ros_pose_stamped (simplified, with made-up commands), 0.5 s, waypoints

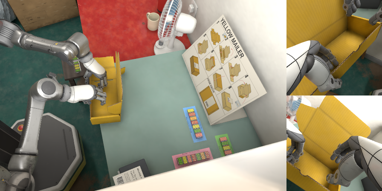R 466 -69 900, 25 -2 -97, 97 -8 25, 40, tips 14 23 134, 25 79 136, 7 79 135, -11 79 131. L 473 53 803, -30 -20 -93, -83 54 15, 35, tips 14 -22 134, 25 -75 136, 6 -72 133, -11 -67 128. Base. Camera 499 -553 1823, 17 43 -89, 96 -29 4
right_pose: {position: {x: 0.4657, y: -0.0693, z: 0.9005}, orientation: {x: 0.729, y: 0.673, z: 0.082, w: 0.093}}
right_gripper: {position: 0.0396}
right_thumb: {thumb_x: 0.0140, thumb_y: 0.0230, thumb_z: 0.1344}
right_index: {index_x: 0.0249, index_y: 0.0788, index_z: 0.1355}
right_middle: {middle_x: 0.0065, middle_y: 0.0786, middle_z: 0.1351}
right_ring: {ring_x: -0.0111, ring_y: 0.0791, ring_z: 0.1315}
left_pose: {position: {x: 0.4731, y: 0.0534, z: 0.8029}, orientation: {x: 0.480, y: -0.858, z: 0.014, w: 0.184}}
left_gripper: {position: 0.0349}
left_thumb: {thumb_x: 0.0139, thumb_y: -0.0223, thumb_z: 0.1340}
left_index: {index_x: 0.0251, index_y: -0.0748, index_z: 0.1355}
left_middle: {middle_x: 0.0063, middle_y: -0.0720, middle_z: 0.1333}
left_ring: {ring_x: -0.0107, ring_y: -0.0668, ring_z: 0.1284}
base: {forward: 0.0000, left: 0.0000, turn_left: 0.000}

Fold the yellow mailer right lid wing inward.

right_pose: {position: {x: 0.4933, y: -0.0759, z: 0.8125}, orientation: {x: 0.729, y: 0.685, z: -0.016, w: -0.014}}
right_gripper: {position: 0.0395}
right_thumb: {thumb_x: 0.0137, thumb_y: 0.0229, thumb_z: 0.1344}
right_middle: {middle_x: 0.0066, middle_y: 0.0787, middle_z: 0.1351}
right_ring: {ring_x: -0.0111, ring_y: 0.0789, ring_z: 0.1314}
left_pose: {position: {x: 0.4699, y: 0.0551, z: 0.7935}, orientation: {x: 0.480, y: -0.855, z: 0.009, w: 0.196}}
left_gripper: {position: 0.0366}
left_thumb: {thumb_x: 0.0144, thumb_y: -0.0241, thumb_z: 0.1338}
left_index: {index_x: 0.0251, index_y: -0.0741, index_z: 0.1356}
left_middle: {middle_x: 0.0062, middle_y: -0.0764, middle_z: 0.1355}
left_ring: {ring_x: -0.0109, ring_y: -0.0714, ring_z: 0.1309}
base: {forward: 0.0002, left: -0.0002, turn_left: 0.000}
